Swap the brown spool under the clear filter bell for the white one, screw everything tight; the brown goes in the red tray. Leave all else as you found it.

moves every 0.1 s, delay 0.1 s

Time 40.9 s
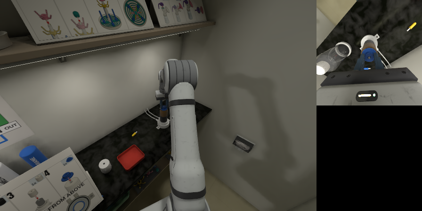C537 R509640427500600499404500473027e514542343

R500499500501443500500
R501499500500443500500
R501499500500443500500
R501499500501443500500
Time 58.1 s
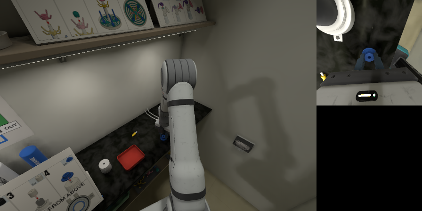C537 R508678393500600500584500445027e512541342

hold
hold
R501500500
hold
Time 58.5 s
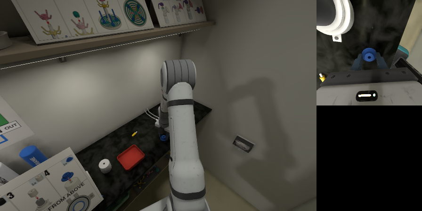C537 R508678393500600500583500445040e512542343

R500500500
hold
hold
R500489500
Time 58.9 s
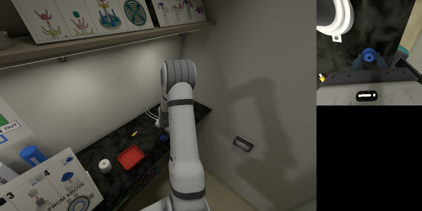C537 R508678393500600500583500445040e512542343

R500477501500500500536
R500463503
R500454506
R501450513
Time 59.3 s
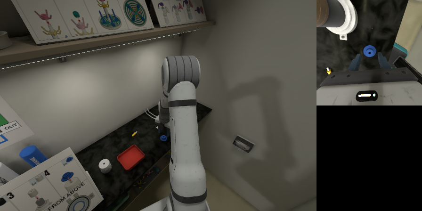C537 R508667394500600500583500445055e513538337

R501451520
R501455530
R500460537
R500468543
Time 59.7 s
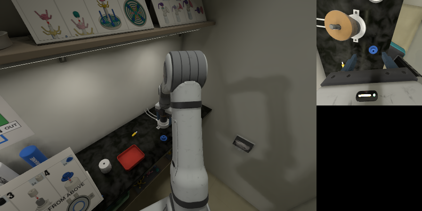C537 R509647404500600500583500445076e514532330

R501477547
R501491545
R501502539
R500516523
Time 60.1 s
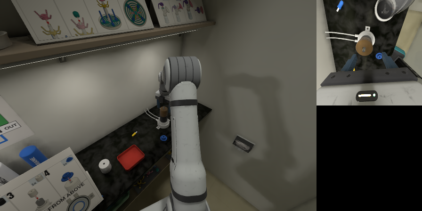C537 R509640425500600499583500445076e514541341

R500525509
R500524501
R500517500
R500508500
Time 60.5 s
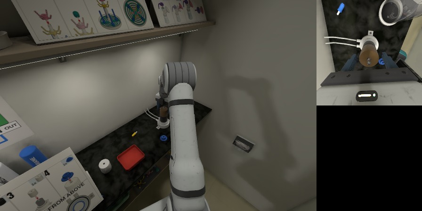C537 R509648427500600500583500445076e514545346

hold
hold
R501500500500500500473
hold
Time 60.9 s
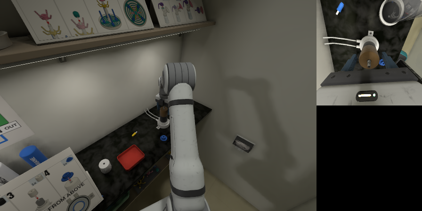C537 R509650427500600500583500445076e514545346

R500500500
hold
hold
hold
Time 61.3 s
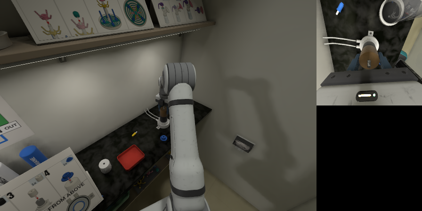C537 R509650427500600500583500445053e514545346

hold
R500500499500500500495
hold
hold
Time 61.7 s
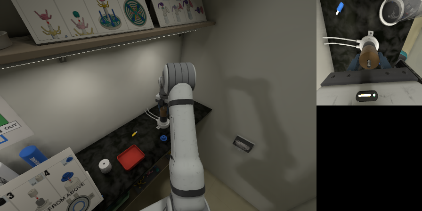C537 R509650427500600500583500445053e514545346

hold
hold
hold
R500489500
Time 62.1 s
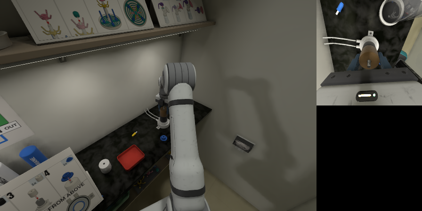C537 R509650427500600500583500445053e514545346

R500478500
R500468500
R500464500
R500463500
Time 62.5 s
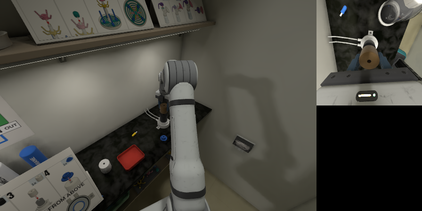C537 R509638427500600500583500445053e514542342

R499465498
R493476489
R485489477
R476501465
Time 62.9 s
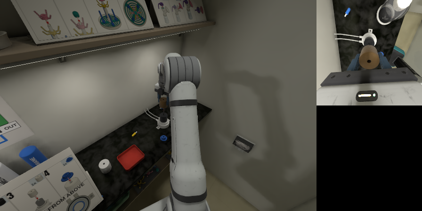C537 R507628424500600500583500445053e514538338

R471509458
R470513455
R470514454
R470515455
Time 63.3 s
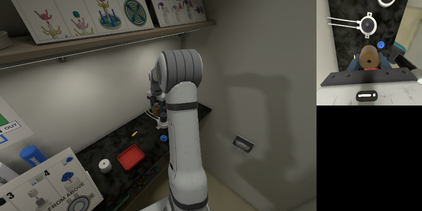C537 R495632407500600500583500445053e510531327

R469517455
R470518455
R470518455
R470519456
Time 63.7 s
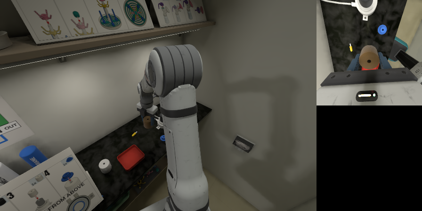C537 R482640388500600500583500445053e506527317

R470520457
R471521457
R472522457
R473525460
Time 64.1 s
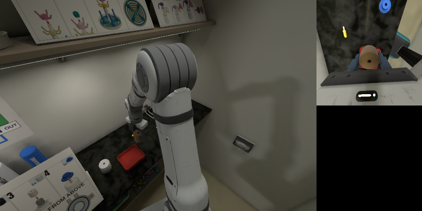C537 R469648370500600500583500445053e501525311

R476526465
R483524475
R491518485
R497510494
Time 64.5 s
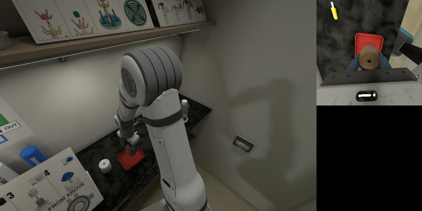C537 R460659357500600500583500445053e494526311

R499503499
hold
hold
R499505500
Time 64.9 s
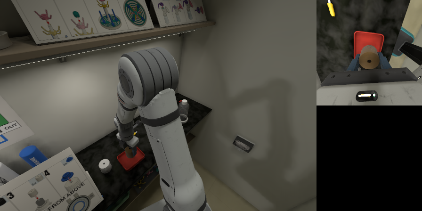C537 R460660356500600500583500445053e492527312

R499512501
R499519501
R500522501
R500520499
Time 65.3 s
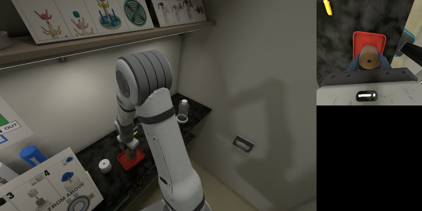C537 R459666356500600500583500445053e490529315

R500514499
R500510500
R500507500500500500519
R500504500
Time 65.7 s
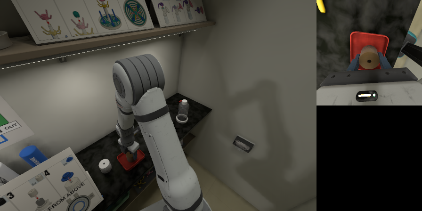C537 R459673356500600500583500445053e486533320

hold
hold
hold
hold
